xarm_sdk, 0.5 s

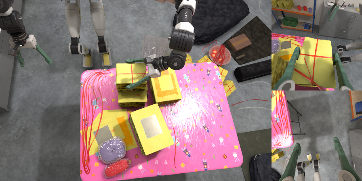R 532 -192 168, 27 0 -96, 0 -100 0, 124. L 658 285 219, -5 -81 -59, -100 5 1, 124. Camera 1030 245 1035, -33 7 -94, 10 99 4
right.set_servo_cartesian([532.4, -191.8, 168.0, 179.9, -15.7, 0.0])
right.set_gripper_position(850)
left.set_servo_cartesian([657.7, 284.7, 219.2, 179.2, -53.9, -92.5])
left.set_gripper_position(850)

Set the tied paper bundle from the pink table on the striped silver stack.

right.set_servo_cartesian([532.3, -191.8, 168.1, 179.9, -15.7, 0.0])
left.set_servo_cartesian([658.8, 315.7, 248.9, 179.9, -53.9, -93.0])
